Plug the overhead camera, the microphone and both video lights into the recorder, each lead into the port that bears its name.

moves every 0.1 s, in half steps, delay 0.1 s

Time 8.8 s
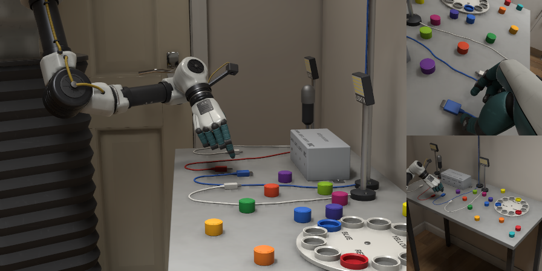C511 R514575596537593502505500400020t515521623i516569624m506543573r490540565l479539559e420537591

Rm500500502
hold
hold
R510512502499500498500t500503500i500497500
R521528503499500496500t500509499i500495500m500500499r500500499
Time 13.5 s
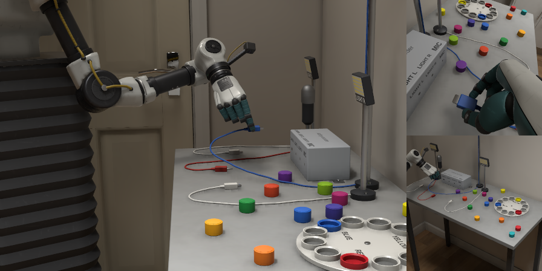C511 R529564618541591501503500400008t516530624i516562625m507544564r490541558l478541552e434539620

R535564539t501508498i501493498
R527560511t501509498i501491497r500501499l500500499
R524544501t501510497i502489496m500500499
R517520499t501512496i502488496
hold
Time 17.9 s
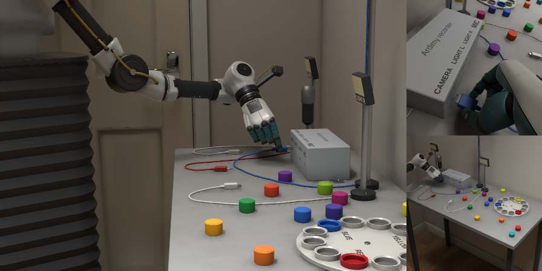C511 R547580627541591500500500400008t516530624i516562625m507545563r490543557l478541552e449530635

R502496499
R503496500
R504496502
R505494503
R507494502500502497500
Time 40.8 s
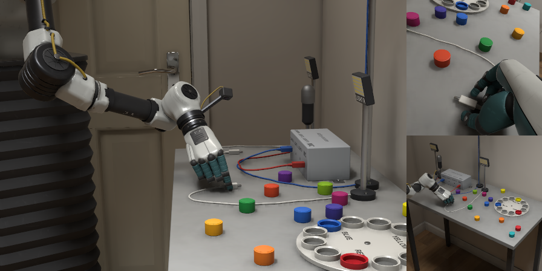C511 R511587570539592504511500401014t516526625i515567625m506543574r490540566l479539560e416522569

hold
R498500501
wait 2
Rt499506500i500497501
hold
Rt500507499i501495500
Rt500507500i501493500
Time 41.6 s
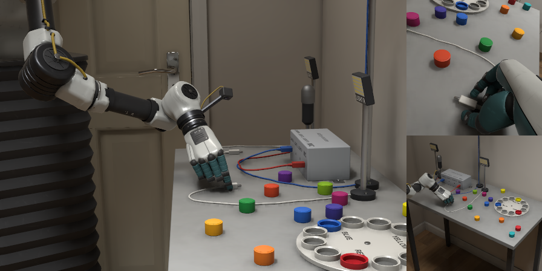C511 R511587570538592504510500401011t515528625i515566626m506543574r490540566l479539560e416522568

Rt499506500
Rt499505500i500494500
Rt499507499i501493500
Rt499504499i500497499
Rt500511496i502491496m500500499r500500499l500500499
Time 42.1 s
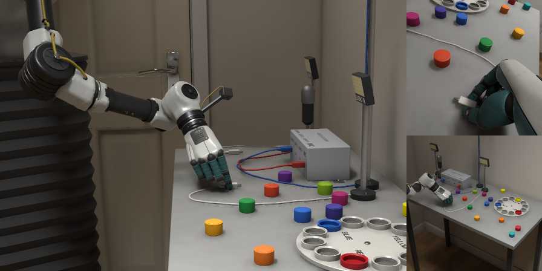C511 R511587570539592504510500401003t516533625i516558627m506543574r490540566l479539560e416522568

Rt501518493i503485493m500500497r500500497l500500497
Rt501521492i503481492
Rm500500497r500500497l501500497
R498488501m500500497r500500497
R500468500m500500497r500500497l501501498
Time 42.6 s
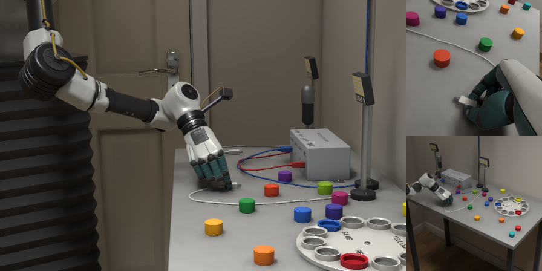C511 R511587570538592504510500401000t516535624i516558625m506544571r490540563l479539557e416522568

R501442502497500500500t501516495i503484494m500500497r500500497l500500498
R501420502t500511497i502489497m500500497r500500497l500500498
R501404504492504499500t500510497i502490497m500500497l500500498
R501394507483510498500t500512496i502488495m500500497r500501498l500501498
R503392513479514499500t501514495i502486494m500500497
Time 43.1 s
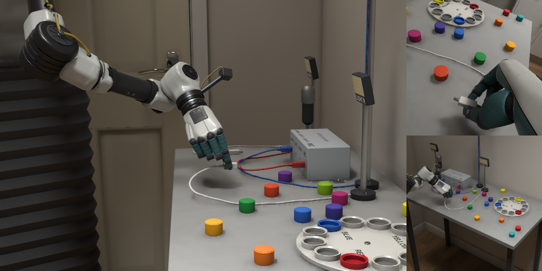C511 R511573569539592501509497400001t516535625i516558626m507544567r490540559l479539553e421508558

R509392524479514499500t502516495i503484494l500501499
R519414536484512500500t502518494i503483494m500501498r499501499l500501499
R528454550492508499500t502519493i503481492
R534486560496506501500r500501499l500501499
R539502569498504501500r500502499
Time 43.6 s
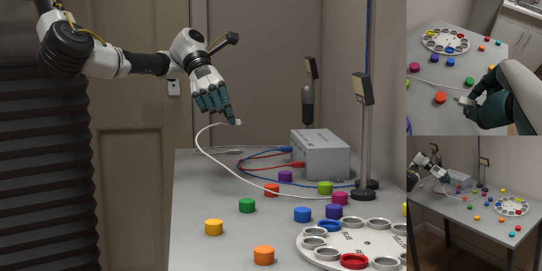C511 R514551575539591485500484401001t516536624i516558626m507545563r490541557l478541551e428514565

R547514583502504499500
R552528589504502499500
R555540586507498499500
R554556569512496498500
R550574542517494499500
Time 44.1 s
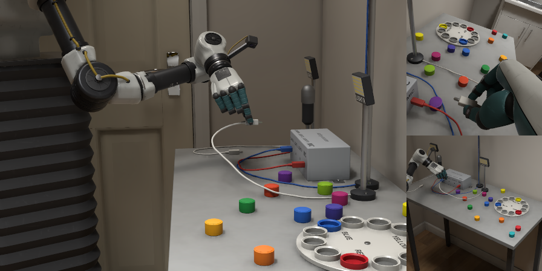C511 R527556594538592486498486401001t515536624i516558625m507545563r490543556l478542551e435535600

R542584520518492500500
R535580505516492500500
R530564502512494498500
R526542500
R518524500
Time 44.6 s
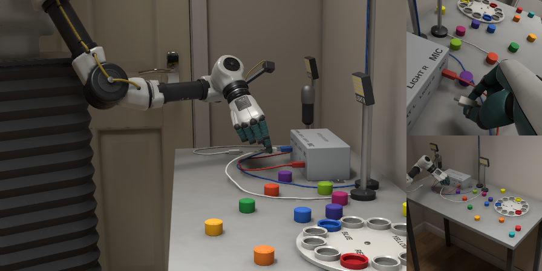C511 R538576600538593500503499400001t515536624i516558625m507545563r490543556l478542551e439535609

R508508501
Rt502514495i502486495
Rt502509497i502491497
hold
hold
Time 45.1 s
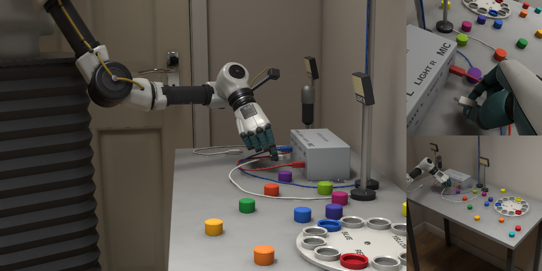C511 R540579600539592501503499400002t516535625i516558625m507545563r490543556l478542551e441534611

Ri501491497
R497496500
R496496498
hold
hold
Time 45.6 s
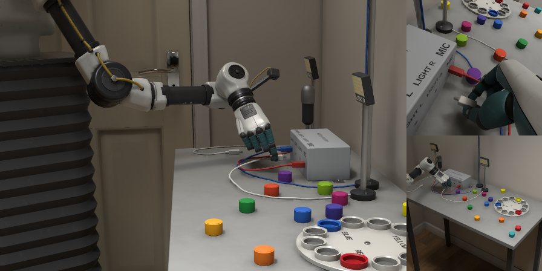C511 R540579600539592501503499400002t516535624i516558626m507545563r490543556l478542551e441535611

hold
R507498502
R515500503t501510497i502489496
R524500504
R527500504500502500500
R527498504t501511497
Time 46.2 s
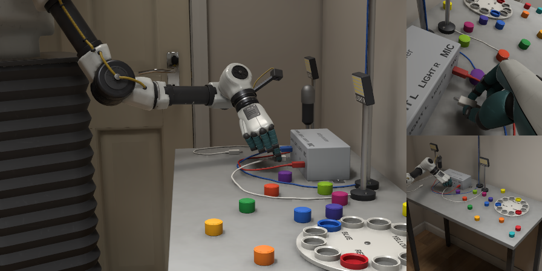C511 R543580600538592501503499400002t516535624i516558625m507545563r490543556l478542551e444533613

R520498502
R513498500
R508496501
R506494501
R505494503500502500500
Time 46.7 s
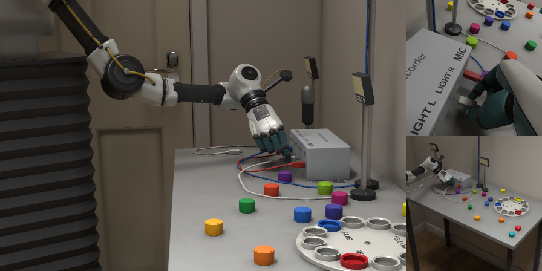C511 R548580600538592501502500400002t516535625i517558625m507545563r490543556l478542551e449531616

R505496503500504500500
R505496503t501512496i501488496
Rt502514495i502486495
Rt503516495i503484494
R501496502t503517494i503482493
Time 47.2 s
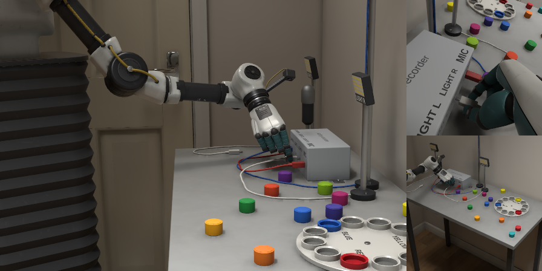C511 R549580600538592500500500400001t515535624i516558625m507545563r490543556l478542551e451529618

Rt503519493i503480492
Rt504521492i504478491
R503496503t504525490i505474488
Rt504526489i505473488
R505496506502502499500
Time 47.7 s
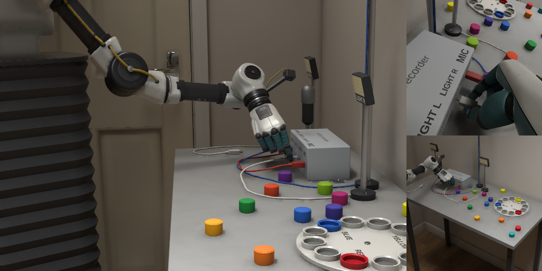C511 R550580600538592500500500400000t516536624i516558625m507545563r490543556l478542551e451529618

R508496506502504499500i505473487
R511494507t505526489
R511494507499502498500
R511494507499502498500
R512496505
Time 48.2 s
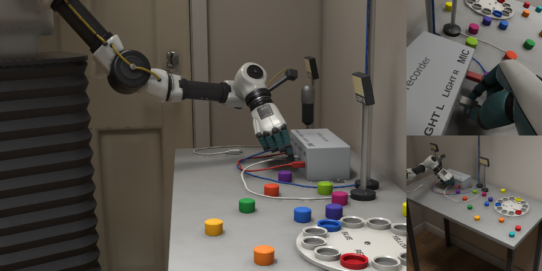C511 R550580601538592498497499400000t515536624i516558626m507545563r490543556l478542551e453528620

R515496506502502499500
R516496507502502499500
R518494509500502497500
R518494509500502497500
R515496509
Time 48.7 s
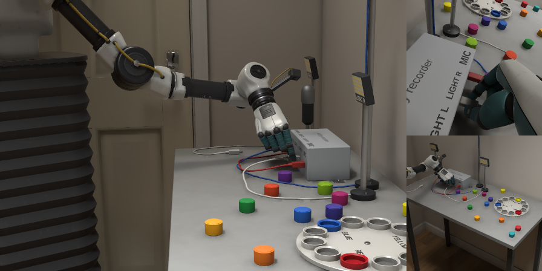C511 R552580601538593497495499400000t514536624i516558626m507545563r490543556l478542551e455526622

R515494509500502497500
R515494509t508525489
hold
hold
R509494505502494496500t509523491i505474488
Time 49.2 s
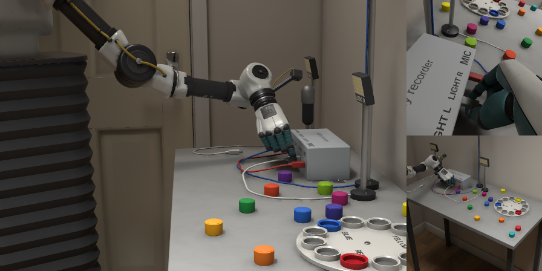C511 R552580601537593496493499400000t513537624i516559626m507545563r490543556l478542551e457525623

R504494502503490497500t509520492i504476489
R499496498502488499500t509519493i504477490
R496496498500488497500t508518493i503478491
R497494500500490497500t506518493i501479491
R500494500500492497500t504518494
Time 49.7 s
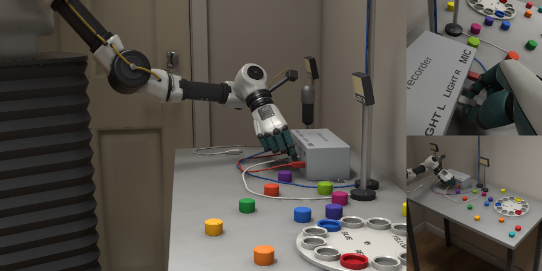C511 R551581600538592500500500400001t519536624i522558626m507545563r490543556l478542551e453528620

Rt501518493i496479490
Rt501519494
Ri496480491
hold
R501494502500500500500t504519493i499482492
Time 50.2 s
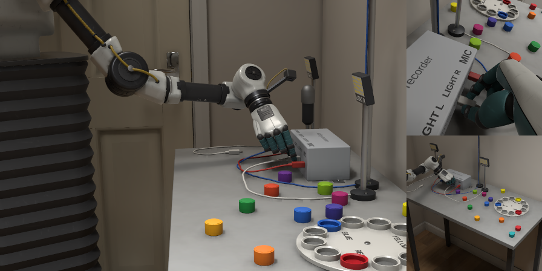C511 R551580600539592501503500400001t518535625i517557625m507545563r490543556l478542551e451529618

Rt506517494i503485495
Rt506519493i503484494
hold
R497496500i502483493
R496496501t505518493
R494496499
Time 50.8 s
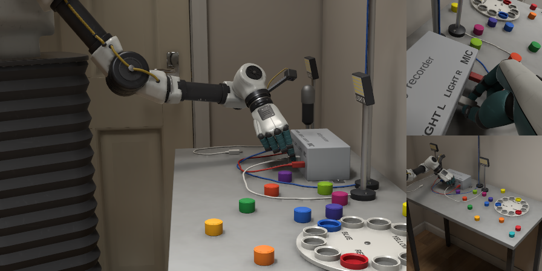C511 R551580600539592501503500400001t517535625i516557626m507545563r490543556l478542551e451529618

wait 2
Rt502510497i501492497
Rt499500500i500501500
Rt500498500i500502500
R494496499t500496500i499504500
Rt499491500i499510500m500500502r500499502l500499501
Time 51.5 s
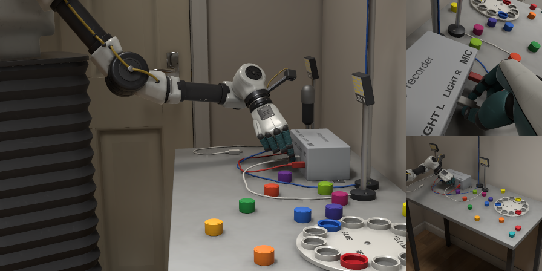C511 R551580600539592501503500400004t517533625i516559626m507545563r490543556l478542551e451529618

Rt498489499i499512500m500500504r500497503l501497503
Rt499493500i500508500m500499504r500498506l501498505
Rt499498500m500499507r500499504
Rt499500500m500500506l500500502
Rm500500506r500500502l500500503
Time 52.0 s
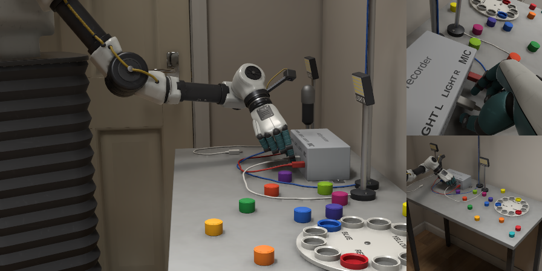C511 R550580600539592501502500400020t516522625i515571626m507544568r490540561l479539555e451529617

Rm499500502
Rm499500502r500500502l500500503
R498494501m500500501r500500502
Rr500500502
R493486501r500500502
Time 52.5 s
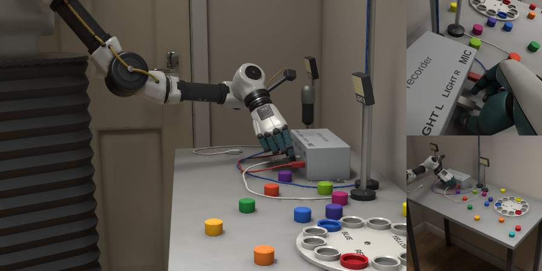C511 R551580600539592501502500400020t515523625i515571626m506544574r490540565l478539559e451529618

R484472500
R473454504l501500500
R460436512
R448438535
R438454564500502500500
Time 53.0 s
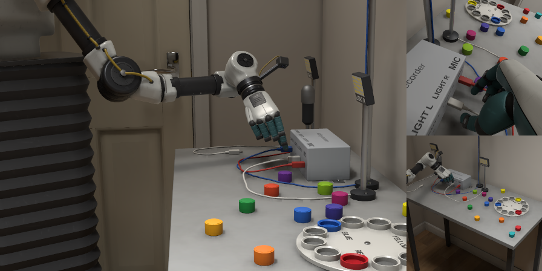C511 R545570602539592501502500400020t515523625i515571626m506544574r490540566l479539559e447532613

R432476587
R432490597500502500500
R435496600500502500500
R435498600500504500500
R435500597
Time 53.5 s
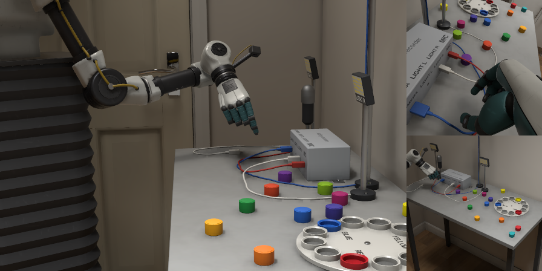C511 R529566624539592500501500400020t515523625i515571626m506544574r490540566l479539559e436539624

R433506599500502500500
R438516595
R445526584499502498500
R456532567
R468530549
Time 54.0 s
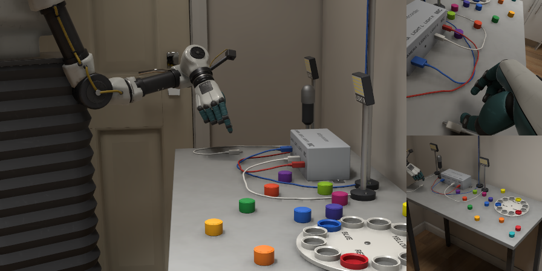C511 R516570645539592499499499400020t515523625i515571626m506544574r490540566l479539559e423541644

R480520529
hold
hold
hold
R509512498502500499500t500501500i500499500
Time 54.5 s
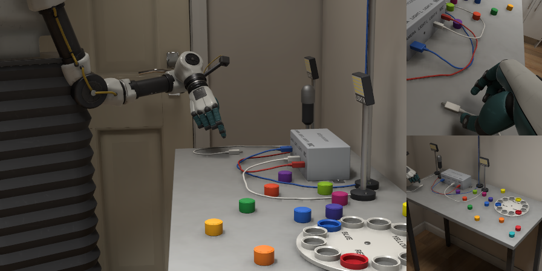C511 R511575652540592499499499400020t515523625i515571626m506544574r490540566l479539559e419541649

R519530498502498496500t500505499i500495499m500500499r500500499
R523544497501498494500t500503500i500497500m499500500r499500500
R520548499499498493500t500504499i500496499r500500499
R513542500501498494500t500499500i500501500m500500501r500500501
R504530499500498497500t500499500i499500500
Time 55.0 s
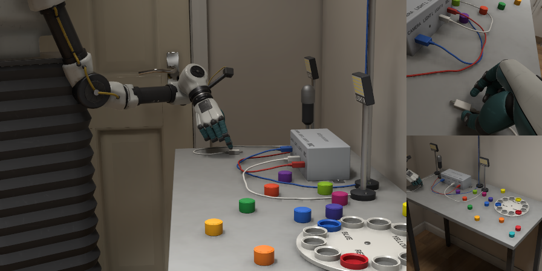C511 R516584651543590499500499400013t515527624i516567625m506544574r490540566l479539559e421541647

R500514500
hold
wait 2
Rt500504500i501495500
hold
Ri500495500
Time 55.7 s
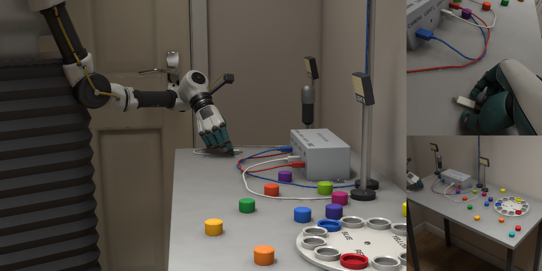C511 R517587651544590500500500400014t515526624i515567625m506544574r490540567l479539559e422541647

Rt500503500i500496500
Rt499503500i500496500
Rt499503500i500495500
Rt500503500i501495500
Rt500504500i501495500
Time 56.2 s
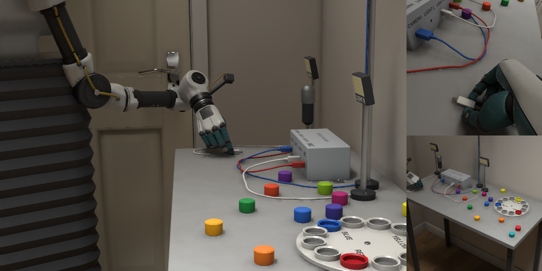C511 R517587651544590500500500400005t515532624i516559625m506544574r490540567l479539559e422541647

Rt500502500i500497499r500500499
Rt501509497i501491496m500500498r500500498l500500499
Rt502515494i503484493m500500497r500500497l500500497
Rt502518493i503483493m500500497r500500497
R499486498m500500497r500500497l501501497
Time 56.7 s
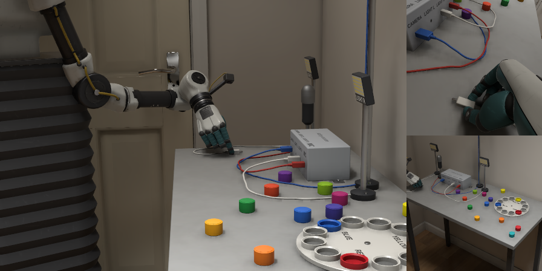C511 R517587651544590500500500400002t515533624i516556625m506544573r490540565l479539558e422541647

R501466494m500500497r500500497
R506442485m500500497r500500497l501501498
R512422474m500500497r500500497l500500498
R521418457
R531428431m500500497r500501497l500500498
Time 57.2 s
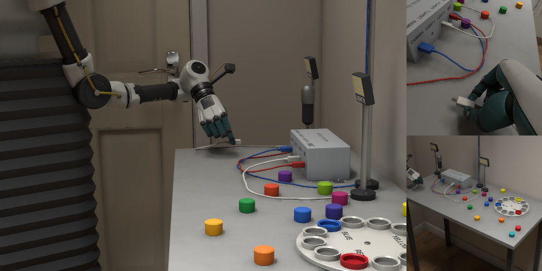C511 R518578648544590500501500400001t515534623i516556625m506544568r490540560l479540554e423541645

R539452411500498500500
R541476399m500500497l500501498
R542494396500498500500
R544504396m500501498r500501499l500501499
R542522416499498498500
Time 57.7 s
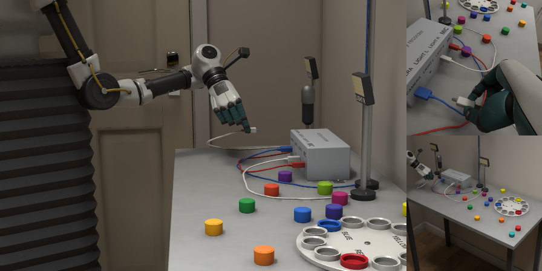C511 R526568629544590501502500400001t515534623i516556625m507544564r490541557l478541552e431541627

R538542445
R531552475r499502499
R528542493
R520522502
R510508502
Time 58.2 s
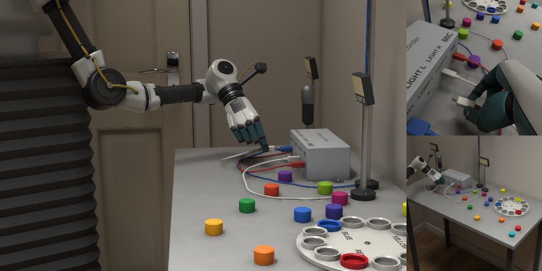C511 R537577613544590501503500400002t515534623i516556625m507545563r490543556l478542551e437538619

R501498502500500500500
hold
hold
R507500502500502500500t502515495i503484494
R518502503500504500500t502514496i503486495
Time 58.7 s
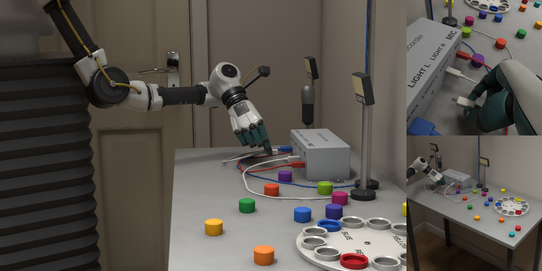C511 R539579613544590501503500400002t515534623i516556625m507545563r490543556l478542551e438537620

R527502504500504500500t502512496i502487495
R529502504500504500500
R527500504500504500500t502511497i501488496
R521498503i502489496
R513496503t502511497
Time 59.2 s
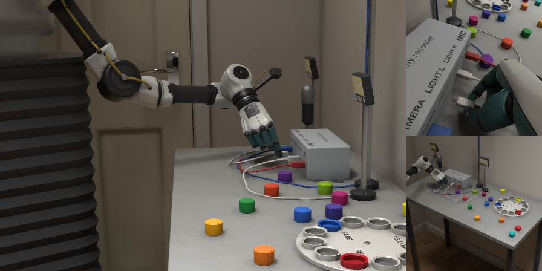C511 R545580614543590499499500400002t515534624i516556625m507545563r490543556l478542551e445534624

R508496501
R506496501
R506494501499502498500i502490497
R504494502500504500500
R505494503t502510497
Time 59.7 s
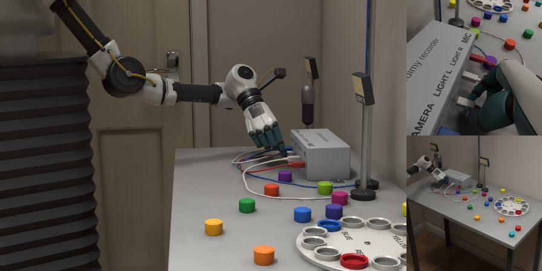C511 R548580613544590498498499400002t515534624i517557626m507545563r490543556l478542551e448532626

R505496503i501489496
hold
hold
hold
R503496503500502497500t503516495i503483493r500500501
R504496505t505524490i505476488
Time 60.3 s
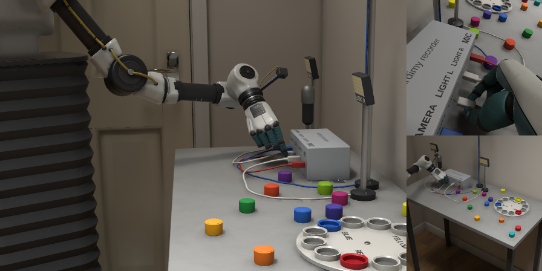C511 R548580614543590498497500400002t514534624i516557626m507545563r490543556l478542551e449531627

R505496506500502500500i505475488
R508494506500502500500t505525490i505475488r500500499
R509494505
R512494505500502497500
R512496505502502499500
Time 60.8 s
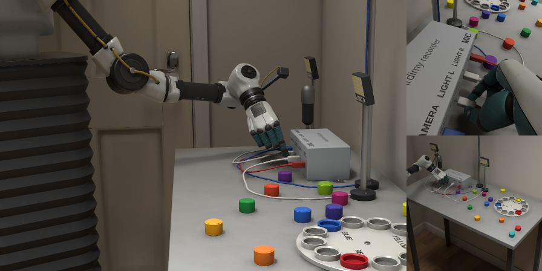C511 R549580614543590497494499400001t514535624i516556625m507545563r490543556l478542551e451530628

R514496507502502499500
R515494506500502497500
R516494507500502497500
R518494506500502497500
R519494508502502499500
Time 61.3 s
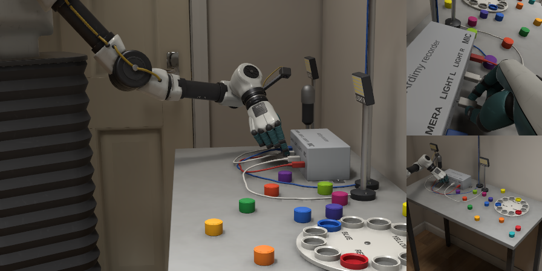C511 R550580614543590496492500400001t513535623i516557625m507545563r490543556l478542551e453528630

R516496507500502500500
R515494509
R515494509500500497500t509523491
R514494507
hold
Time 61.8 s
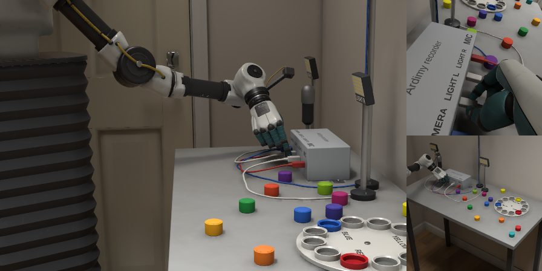C511 R551580614542591495489499401000t512537623i516558626m507545563r490543556l478542551e455526632

hold
R508494504502494496500t510519492i505475489
R503496500502490496500t509518493i504477490
R499496498500488497500t509516494i504478491
R496496498500488500500i503480492
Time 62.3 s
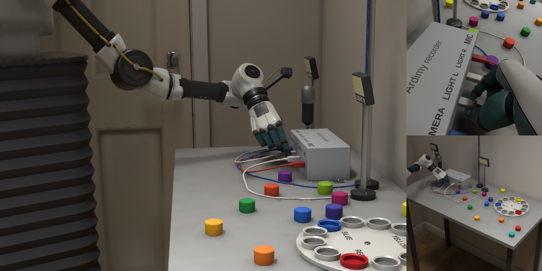C511 R550580614543590497493500400000t514536623i517558626m507545563r490543556l478542551e453528630

R497496497500490500500t506516495
R496496498t506516495i503481493
Ri503482493
Ri503483493
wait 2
R496496501
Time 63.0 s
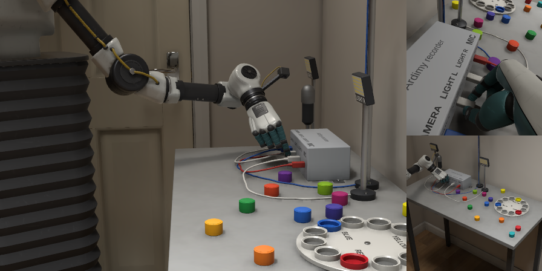C511 R550580613543590499498500400002t516534624i516556625m507545563r490543556l478542551e450530627

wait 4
R494496499
R493496501
hold
Rt503517494i503484494
hold
hold
Rt501509498i500492497
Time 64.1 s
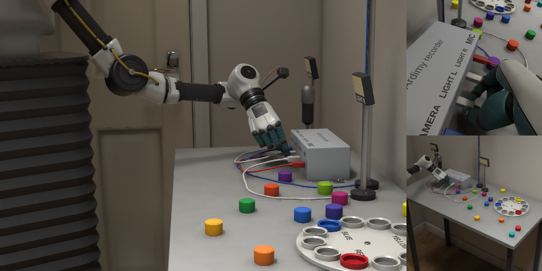C511 R550580614543590499499500400002t517534624i517556626m507545563r490543556l478542551e449531627

Rt500499500i499500500
Rt500498500i499502500
Rt500496500i500504500
Rt499491499i499512499m500500502r500499502l500499501
Rt499486500i499517500m500499506r500497503l501497503
Rt499491500i499513500m500499504r500498506l501498505
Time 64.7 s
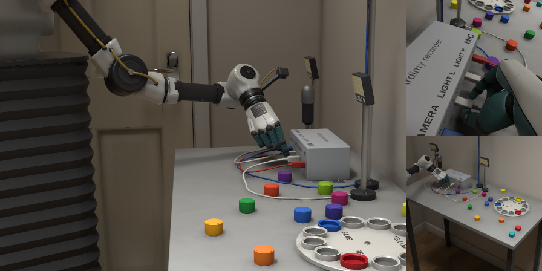C511 R549580613543590499498500400014t516526624i515565625m507545564r490542557l478541551e449531626

Ri500506500m500498505r500499504
Rm500500505l500500502
Rm500500505r500500502l500500502
Rr500500502
Rm500500502r500500502
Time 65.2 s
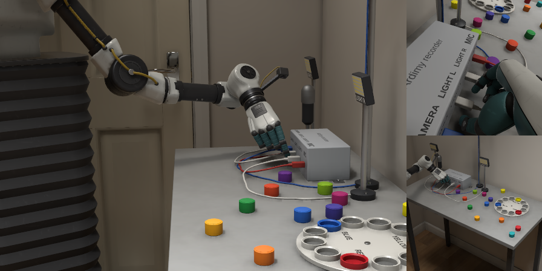C511 R549580614543590499498500400025t516519624i515575625m507544573r490540563l478539557e449531627

Rr500500502l501500502
R497494500r500500502
R493486501r500500502l500500502
R487474500
R476456499
R466438497500498500500
R451426497
